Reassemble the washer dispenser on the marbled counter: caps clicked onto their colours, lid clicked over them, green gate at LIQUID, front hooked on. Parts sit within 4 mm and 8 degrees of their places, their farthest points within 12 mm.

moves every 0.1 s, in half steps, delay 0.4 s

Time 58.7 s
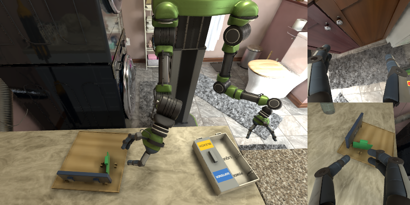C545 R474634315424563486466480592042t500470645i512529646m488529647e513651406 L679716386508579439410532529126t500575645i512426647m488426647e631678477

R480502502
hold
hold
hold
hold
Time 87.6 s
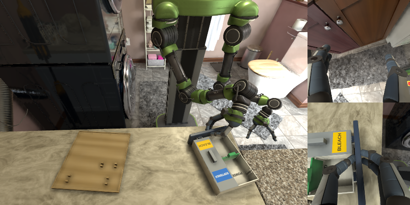C545 R567646350434574486475496597008t500486645i512512646m488511647e555657427 L679716386508579439410532529126t500575645i512426647m488426647e631678477

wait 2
R496498501t500514495i500487495m500487495
Rt500506498i500494498m500494498
R496496501t500499500i500501500m500501500
Rt500498500i500502500m500502500
Rt500497500i500503500m500503500
Rt500497500i500503500m500503500
Rt500495500i500505500m500507500
Rt500497500m500505500
Rm500503499
Rm500501499
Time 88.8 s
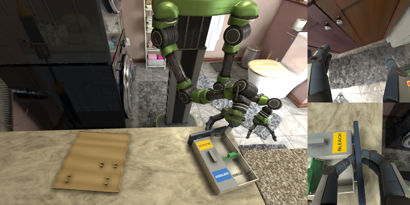C545 R567646350434574486475496597013t500484646i512514647m488514647e555657427 L679716386508579439410532529126t500575645i512426647m488426647e631678477

hold
R498496502
R498488502
R498476502t500496500i500504500m500504500
R497458505t500488500i500512500m500512500
R496440509t500480500i500520500m500520500
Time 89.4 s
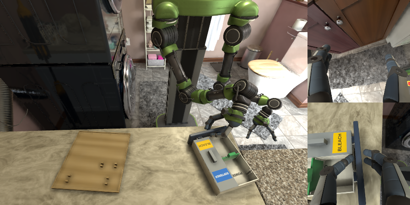C545 R567646350434574486475496597022t500480646i512519647m488519647e555657427 L679716386508579439410532529126t500575645i512426647m488426647e631678477

R492426518t500475500i500525500m500525500
R487422527t500473500i500527500m500527500
R483428536t500473499i500528499m500527499
R482440541t500473499i500528499m500527499
R483456536t500483500i500519499m500518500
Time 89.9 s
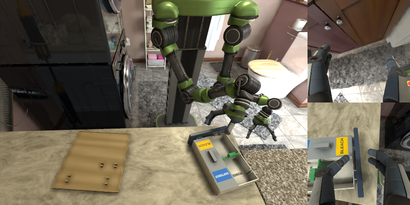C545 R567638351434574486475496597051t500465646i512533647m488534647e557654425 L679716386508579439410532529126t500575645i512426647m488426647e631678477

R486470530t500490500m500510500
Rt500497500m500503500
hold
R497498503
hold
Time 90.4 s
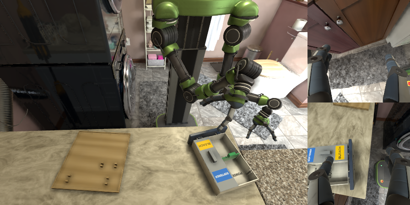C545 R564625358434574486475496597126t500427646i512573647m488572647e560650423 L679716386508579439410532529126t500575645i512426647m488426647e631678477

hold
hold
hold
hold
hold
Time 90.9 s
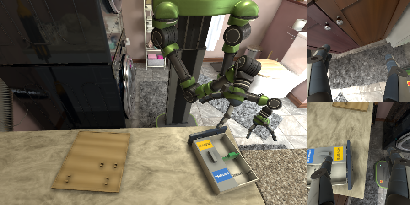C545 R564624359434574486475496597126t500425646i512574647m488574647e561650423 L679716386508579439410532529126t500575645i512426647m488426647e631678477

hold
hold
hold
hold
hold
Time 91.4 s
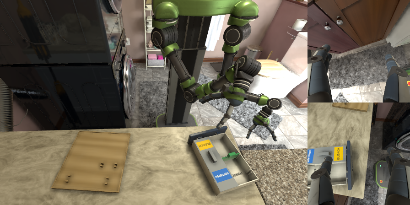C545 R564624359434574486475496597126t500425646i512574647m488574647e561650423 L679716386508579439410532529126t500575645i512426647m488426647e631678477

done
